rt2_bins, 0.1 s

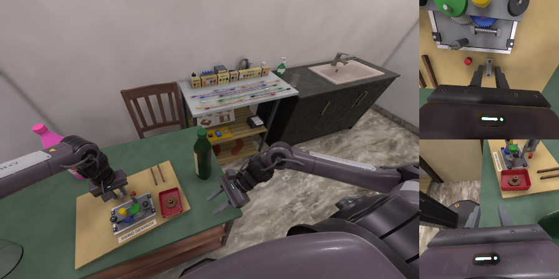R 320 -131 91, 1 77 -64, 100 -1 0, 40. L 531 189 32, 0 0 -100, -8 100 0, 27. Base. Camera 128 -33 664, 62 -27 -73, -40 -92 0

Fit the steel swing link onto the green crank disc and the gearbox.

0 128 128 128 128 128 128 162 128 128 126 129 128 128 239 128 128 128
